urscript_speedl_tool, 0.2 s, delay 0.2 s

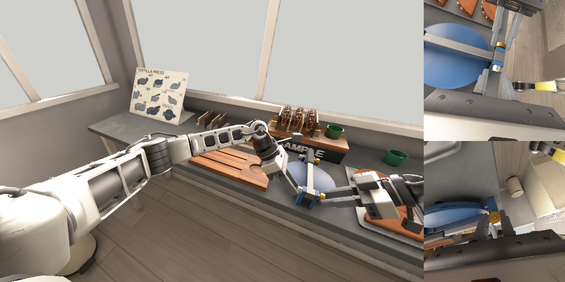R 321 378 268, -69 65 31, -47 -8 -88, 24. L 247 380 310, 58 71 -40, -47 -11 -88, 26. Base. Head 24 34. Camera 438, 0 56 83, 100 0 0

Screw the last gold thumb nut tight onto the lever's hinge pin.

speedl(in_tool([-0.006, 0.002, 0.000, 0.22, 0.01, -0.27]), a=5) # right
rq_move(255) # right
speedl(in_tool([0.004, 0.002, 0.003, -0.40, -0.01, -0.38]), a=5) # left
rq_move(221) # left
set_base([0.000, 0.000, 0.00])
set_head([0.00, 0.00])
